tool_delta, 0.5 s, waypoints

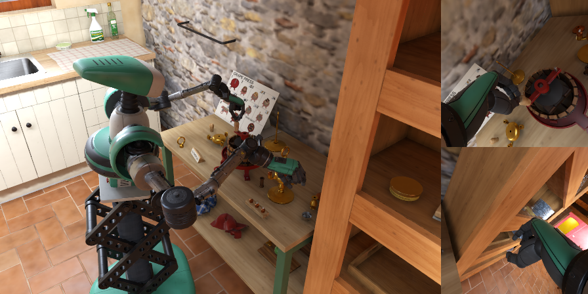R 260 829 1031, 41 91 -10, 89 -42 -19, 18, tips 15 24 124, 15 70 126, 6 43 74, -10 40 66, -21 39 60. L 74 895 1633, -1 100 0, -95 0 -31, 0, tips 16 -43 122, 23 -55 124, 6 -54 124, -10 -40 65, -21 -39 59. Base. Camera 1889, 0 55 84, 100 1 0

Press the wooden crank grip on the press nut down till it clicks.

R500500500500500500499t500500500i500499500m500500499r500500500l499500500 L501501520500500500506t499507502i500498501m500497501r499500501l501500501 B500500500
